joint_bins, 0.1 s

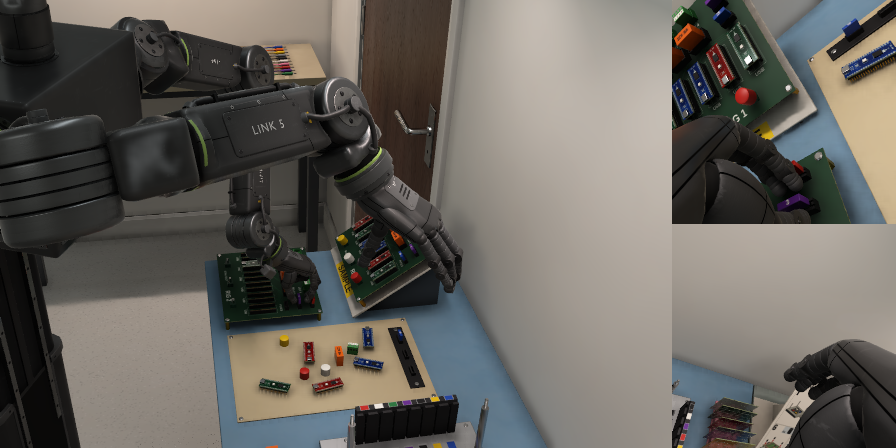R joints 122 34 -112 104 79 -67 73, 560 -100 502, 0 0 -100, 100 0 0, 81, tips 13 -10 103, 18 89 104, 3 90 105, -11 90 102, -24 88 86. L joints 40 67 -113 106 -9 -61 139, 298 385 42, 0 0 -100, -79 -62 0, 16, tips 13 -27 104, 20 -52 106, 5 -58 106, -9 -34 55, -18 -33 48. Torso joints 923. Base. Camera 640 -829 1020, -19 82 -54, 97 24 3

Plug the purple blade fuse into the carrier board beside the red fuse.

128 128 128 128 128 128 128 255 128 128 128 128 128 128 128 128 128 128 128 128 128 128 128 129 132 127 130 121 135 122 51 128 128 128 128 128 128 128 130 128 128 128 128 128 128 129 128 128 128 128
